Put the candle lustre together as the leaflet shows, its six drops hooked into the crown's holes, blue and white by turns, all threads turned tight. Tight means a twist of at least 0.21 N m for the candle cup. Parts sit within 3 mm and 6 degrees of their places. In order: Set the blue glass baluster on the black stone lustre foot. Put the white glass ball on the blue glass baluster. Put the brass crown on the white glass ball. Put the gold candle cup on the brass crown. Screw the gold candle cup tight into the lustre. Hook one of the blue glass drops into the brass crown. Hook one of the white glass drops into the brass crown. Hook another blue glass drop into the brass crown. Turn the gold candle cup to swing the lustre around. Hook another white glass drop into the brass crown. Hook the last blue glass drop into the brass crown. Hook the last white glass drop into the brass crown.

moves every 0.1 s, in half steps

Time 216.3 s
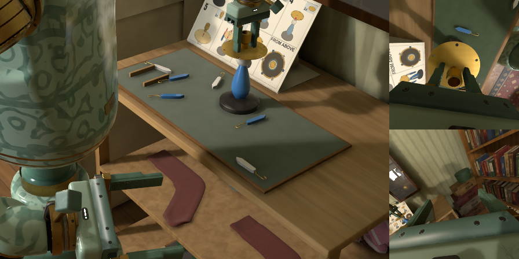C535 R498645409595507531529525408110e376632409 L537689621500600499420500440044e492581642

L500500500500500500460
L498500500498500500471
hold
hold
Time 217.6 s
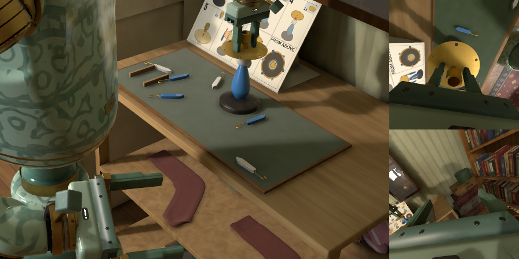C535 R498645409595507531529525408110e376632409 L537689621500600499420500440044e491581642

hold
L500500500500500500460
L500500500500500500460
L500500500500500500471
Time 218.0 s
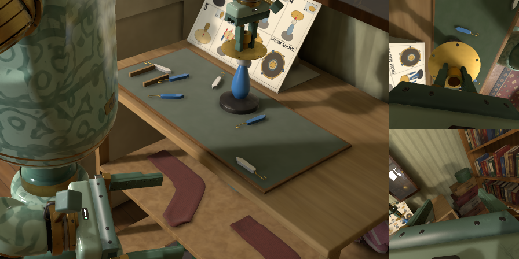C535 R498645409595507531529525408110e376632409 L537689621500600499420500440029e491581642

hold
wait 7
L500500500500500500515
hold
hold
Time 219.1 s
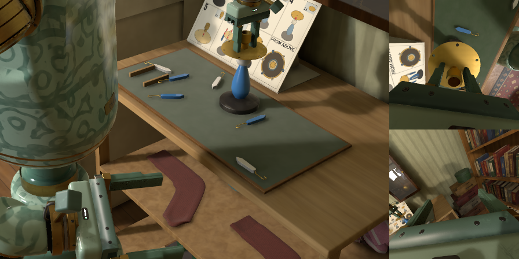C535 R498645409595507531529525408110e376632409 L537689621500600499420500440044e492581642

hold
L500500500500500500460
L500500500500500500460
L500500500500500500460
L500500500500500500490
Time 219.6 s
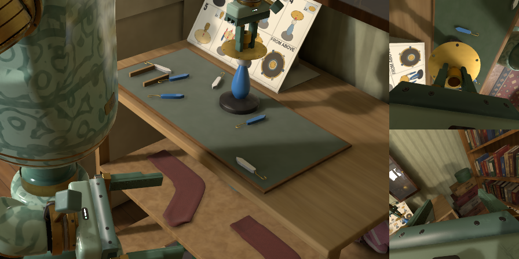C535 R498645409595507531529525408110e376632409 L537689621500600499420500440029e492581642

L500500500500500500490
L500500500500500500490
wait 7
L500500500500500500515
hold
hold
hold
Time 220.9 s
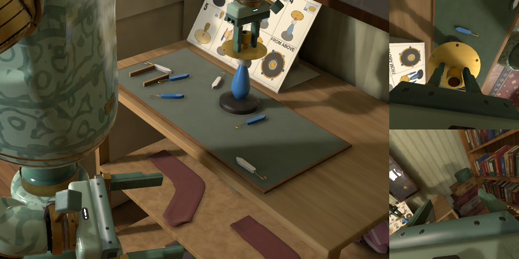C535 R498645409595507531529525408110e376632409 L537689621500600499420500440044e492581642

L498500500500500500460
L498500500500500500460
L500500500500500500460
L500500500500500500490
L500500500500500500490
L500500500500500500490
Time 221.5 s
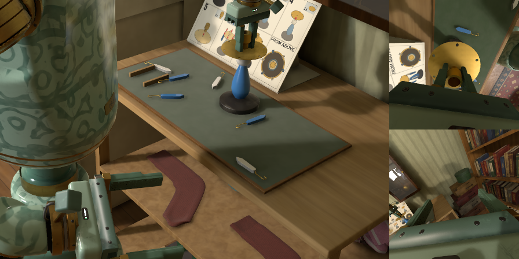C535 R498645409595507531529525408110e376632409 L537689621500600499420500440029e492581642

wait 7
L500500500500500500515
hold
hold
hold
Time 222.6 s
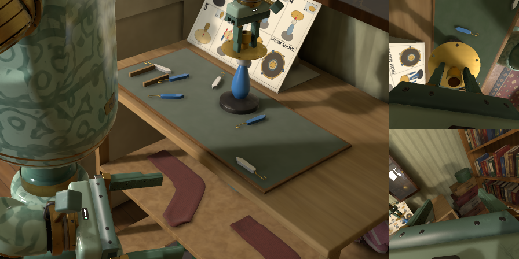C535 R498645409595507531529525408110e376632409 L537689621500600499420500440044e492581642

L498500500500500500460
L498500500500500500460
L500500500500500500470
hold
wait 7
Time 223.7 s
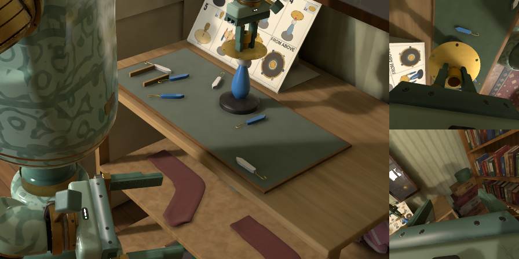C535 R498645409595507531529525408110e376632409 L537689621500600499420500440029e492581642

L500500500500500500515
hold
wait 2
L498500500500500500460
L498500500500500500460
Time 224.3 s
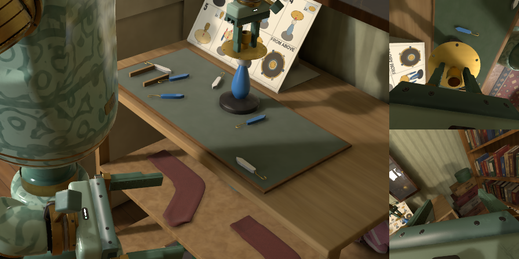C535 R498645409595507531529525408110e376632409 L537689621500600499420500440044e492581642

L500500500498500500460
hold
hold
L498500500500502500470
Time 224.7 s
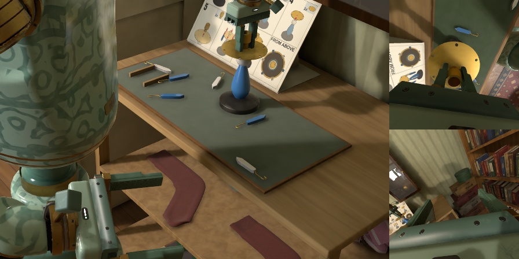C535 R498645409595507531529525408110e376632409 L537689621500600499420499440029e491582642

hold
L500500500500500500500
hold
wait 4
L498500502500500500515
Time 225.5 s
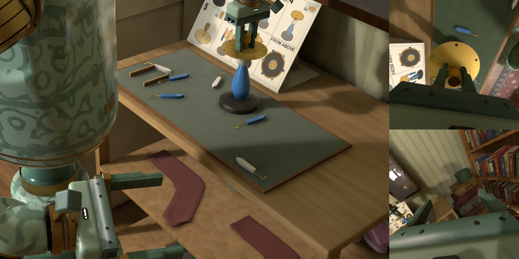C535 R498645409595507531529525408110e376632409 L537689621500600499420499440034e491582642

hold
L500500500
hold
L500500500500500500460
L500500500500500500460
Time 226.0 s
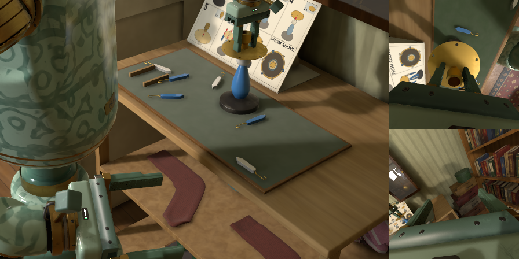C535 R498645409595507531529525408110e376632409 L537689621500600499420499440029e491582642

L500500500500500500471
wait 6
L500500500500500500515
hold
hold
hold
hold
hold
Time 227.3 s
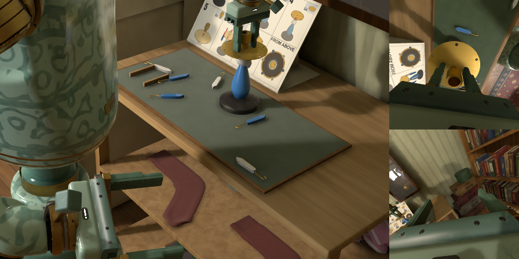C535 R498645409595507531529525408110e376632409 L537689621500600499420499440044e491582642

hold
hold
L500500500500500500460
L500500500500500500460
L498500500500500500460
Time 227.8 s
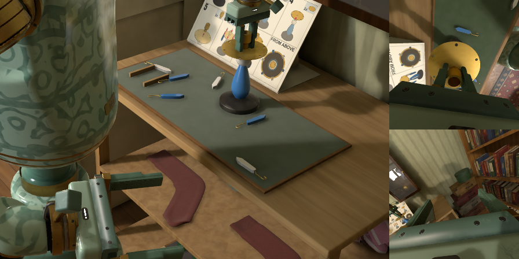C535 R498645409595507531529525408110e376632409 L537689621500600499420500440029e491581642

L500500500500500500490
L500500500500500500490
L500500500500500500490
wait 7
L498500500500500500515
hold
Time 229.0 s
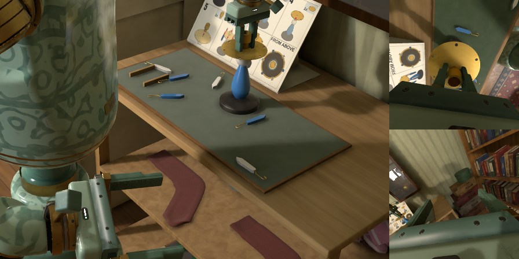C535 R498645409595507531529525408110e376632409 L537689621500600499420500440043e491581642

hold
hold
L500500500500500500460
L500500500500500500460
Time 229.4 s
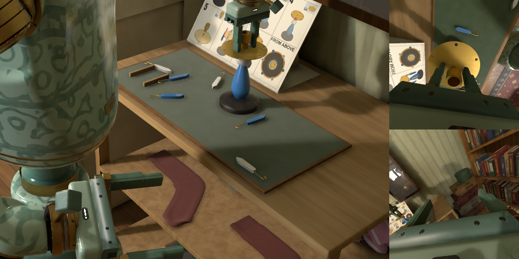C535 R498645409595507531529525408110e376632409 L537689621500600499420500440030e491581642

L500500500500500500460
L500500500500500500490
L500500500500500500490
L500500500500500500490
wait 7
L500500500500500500515
hold
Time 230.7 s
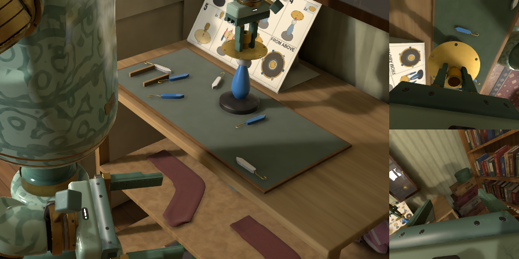C535 R498645409595507531529525408110e376632409 L537689621500600499420500440043e492581642

hold
hold
L498500500500500500460
L498500500500500500460
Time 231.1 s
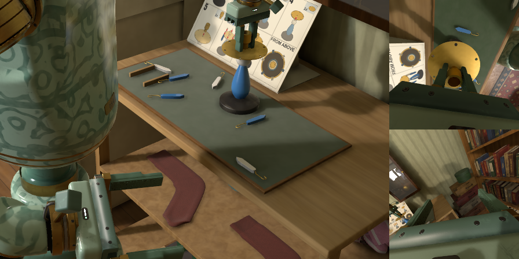C535 R498645409595507531529525408110e376632409 L537689621500600499420500440029e492581642

L500500500500500500471
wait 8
L500500500500500500515
hold
hold
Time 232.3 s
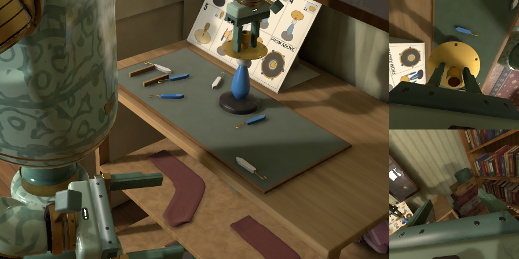C535 R498645409595507531529525408110e376632409 L537689621500600499420500440044e492581642

hold
L498500500500500500460
L498500500500500500460
L500500500500500500470
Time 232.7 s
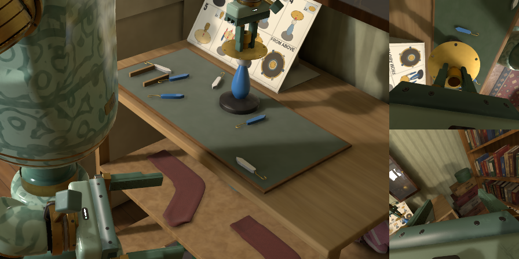C535 R498645409595507531529525408110e376632409 L537689621500600499420500440029e492581642

hold
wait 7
L500500500500500500515
hold
hold
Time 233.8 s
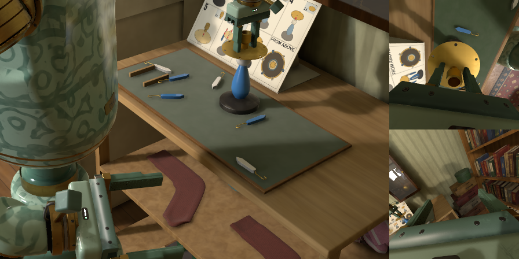C535 R498645409595507531529525408110e376632409 L537689621500600499420500440044e492581642

hold
L498500500500500500460
L498500500500500500460
L500500500500500500471
hold
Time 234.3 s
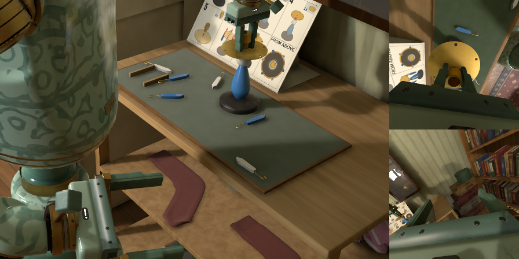C535 R498645409595507531529525408110e376632409 L537689621500600499420500440029e492581642

hold
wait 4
L500500500500500500515
hold
hold
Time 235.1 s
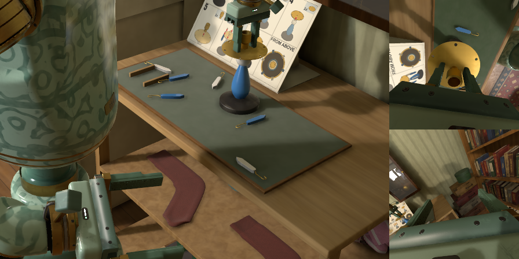C535 R498645409595507531529525408110e376632409 L537689621500600499420500440044e492581642

hold
L498500500500500500460
L498500500500500500460
L500500500500500500468
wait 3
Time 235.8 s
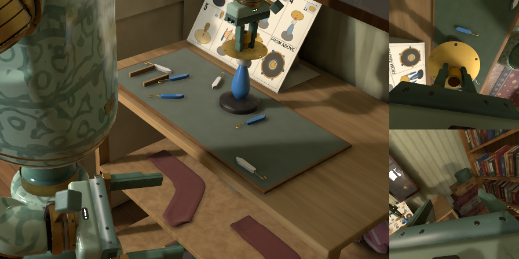C535 R498645409595507531529525408110e376632409 L537689621500600499420500440029e492581642

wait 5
L500500500500500500515
hold
hold
hold
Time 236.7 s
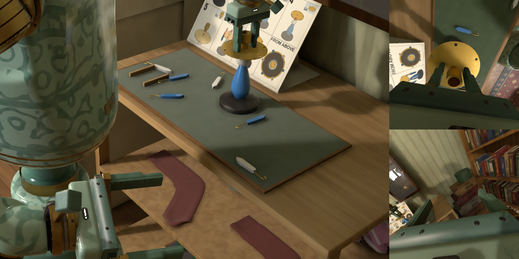C535 R498645409595507531529525408110e376632409 L537689621500600499420500440044e492581642

L500500500500500498460
L500500500500500498460
L498500500498500500471
hold
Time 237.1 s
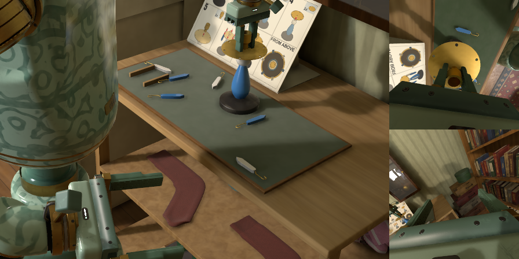C535 R498645409595507531529525408110e376632409 L537689621500600499420500440029e491581642

hold
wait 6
L498500500500500500515
hold
hold
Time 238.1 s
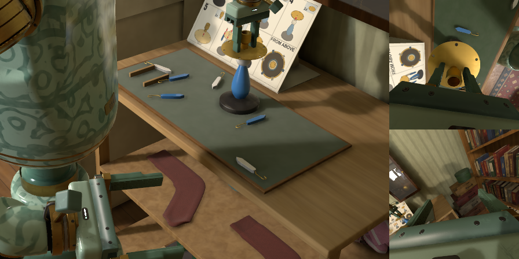C535 R498645409595507531529525408110e376632409 L537689621501600499420500440044e491581642

hold
L500500500500500500460
L500500502500500500460
L500500502500500500461
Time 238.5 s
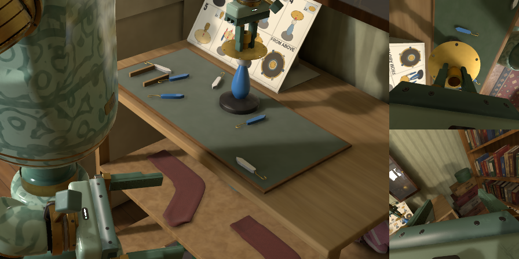C535 R498645409595507531529525408110e376632409 L537689621500600499420500440029e491581642

L500500500
hold
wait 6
L500500500500500500515
hold
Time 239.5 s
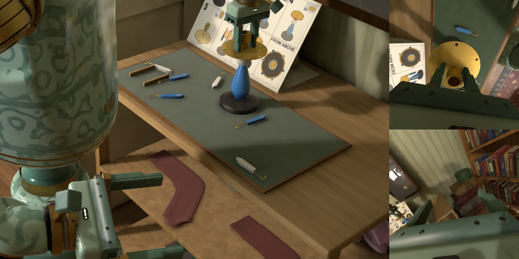C535 R498645409595507531529525408110e376632409 L537689621500600499420500440044e491581642

hold
hold
L500500500500500500460
L500500500500500500460
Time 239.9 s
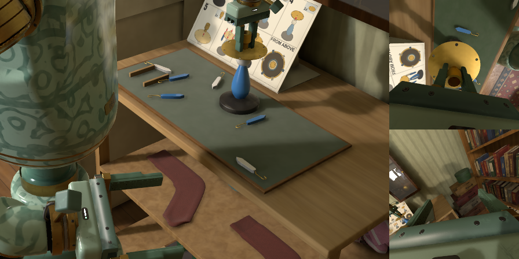C535 R498645409595507531529525408110e376632409 L537689621500600499420500440029e491581642

L500500500500500500471
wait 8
L500500500500500500515
hold
hold
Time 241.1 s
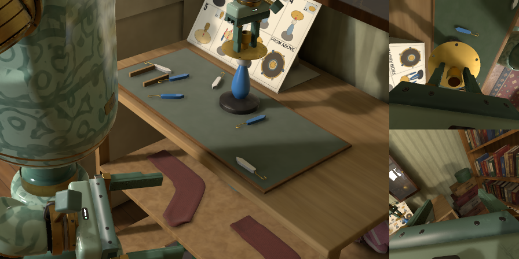C535 R498645409595507531529525408110e376632409 L537689621500600499420500440044e491581642

hold
L498500500500500500460
L498500500500500500460
L500500500500500500460
L500500500500500500490
L500500500500500500490
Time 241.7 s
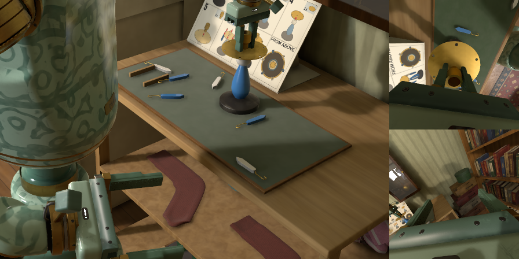C535 R498645409595507531529525408110e376632409 L537689621500600499420500440029e491581642

L500500500500500500490
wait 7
L500500500500500500515
hold
hold
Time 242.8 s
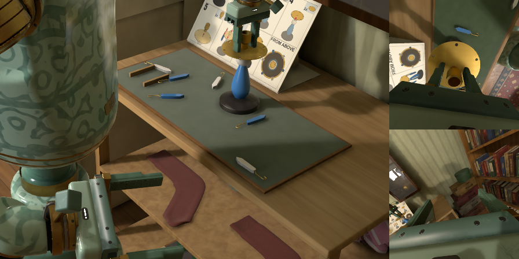C535 R498645409595507531529525408110e376632409 L537689621500600499420500440044e492581642

hold
L500500500500500500460
L500500500500500500460
L500500500500500500460
L498500500500500500490
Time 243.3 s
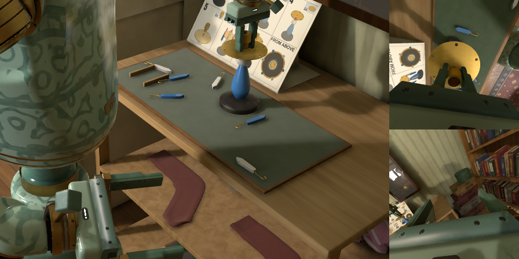C535 R498645409595507531529525408110e376632409 L537689621500600499420500440029e492581642

L500500500500500500490
L500500500500500500490
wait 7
L498500500500500500515
hold
hold
hold
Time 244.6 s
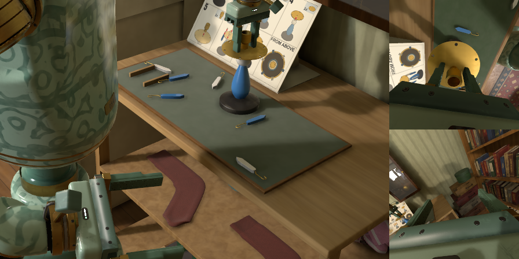C535 R498645409595507531529525408110e376632409 L537689621500600499420500440044e492581642

L500500502500500500460
L500500500500500500460
L500500500500500500468
hold
hold
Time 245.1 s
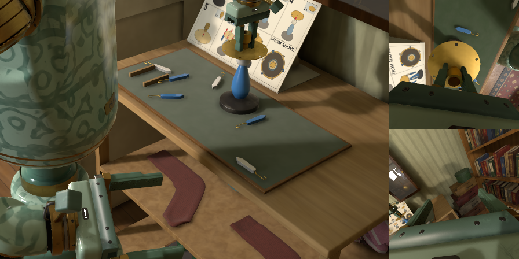C535 R498645409595507531529525408110e376632409 L537689622500600499420500440029e492581642

hold
hold
hold
hold
L500500500500500500515
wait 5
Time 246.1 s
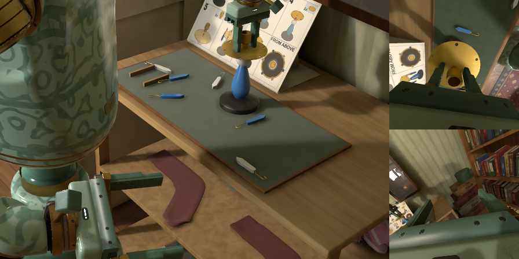C535 R498645409595507531529525408110e376632409 L537689621500600499420500440044e492581642

L500500500500500500460
L500500500500500500460
L500500500500500500460
L500500500500500500490
L500500500500500500490
L500500500500500500490
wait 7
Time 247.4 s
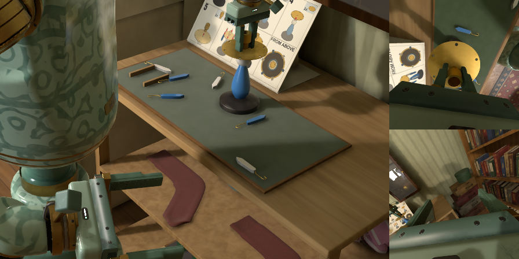C535 R498645409595507531529525408110e376632409 L537689621500600499420500440029e492581642

L500500500500500500515
hold
hold
hold
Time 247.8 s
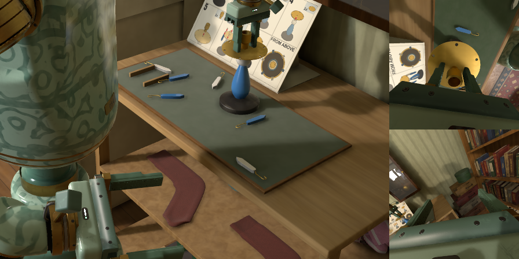C535 R498645409595507531529525408110e376632409 L537689621500600499420500440044e492581642

L498500500500500500460
L498500500500500500460
L500500500500500500471
hold
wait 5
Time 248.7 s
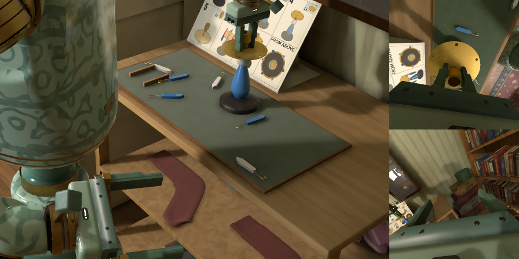C535 R498645409595507531529525408110e376632409 L537689621500600499420500440029e492581642

L500500500500500500515
hold
hold
hold
L500500500500500500460
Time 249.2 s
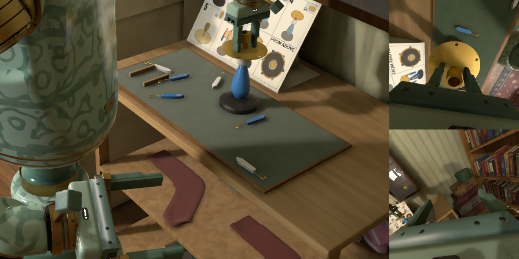C535 R498645409595507531529525408110e376632409 L537689621500600499420500440044e492581642

L500500500500500500460
L498500500500500500461
hold
hold
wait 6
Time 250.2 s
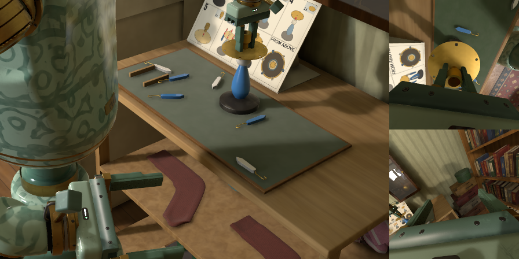C535 R498645409595507531529525408110e376632409 L537689621500600499420500440029e492581642

L500500500500500500515
hold
hold
hold
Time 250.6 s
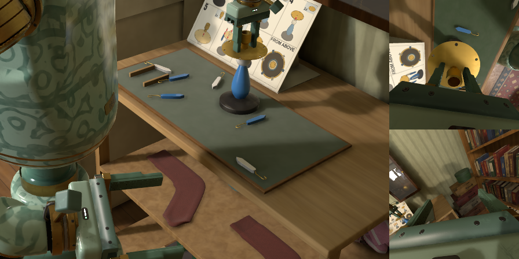C535 R498645409595507531529525408110e376632409 L537689621500600499420500440044e492581642

L500500500500500500460
L500500500500500500460
L500500500500500500470
hold
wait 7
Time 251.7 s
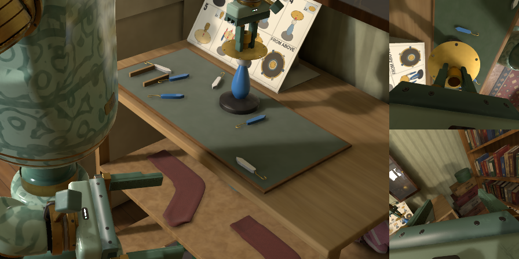C535 R498645409595507531529525408110e376632409 L537689621500600499420500440029e492581642

L500500500500500500515
hold
hold
hold
L500500500500500498460
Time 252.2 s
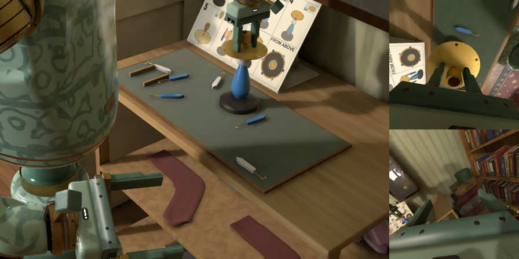C535 R498645409595507531529525408110e376632409 L537689621500600499420500440044e492581642

L500500500500500498460
L500500500500500500471
hold
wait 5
L498500500500500500515
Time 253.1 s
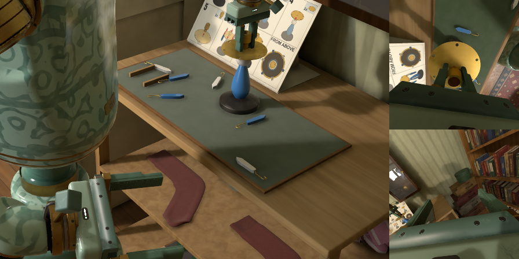C535 R498645409595507531529525408110e376632409 L537689621500600499420500440029e492581642

hold
hold
hold
L500500500500500500460
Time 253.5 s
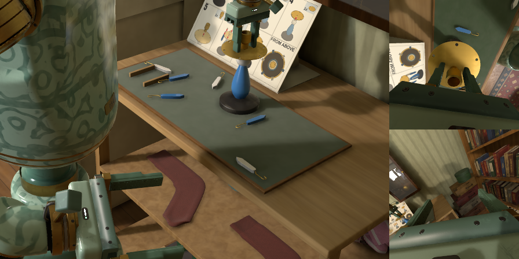C535 R498645409595507531529525408110e376632409 L537689621500600499420500440044e492581642

L500500500500500500460
L500500502500500500460
L500500500500500500490
L500500500500500500490
L500500500500500500490
hold
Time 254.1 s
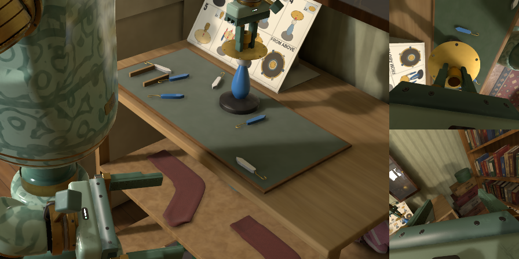C535 R498645409595507531529525408110e376632409 L537689621500600499420500440029e492581642

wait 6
L500500500500500500515
hold
hold
hold
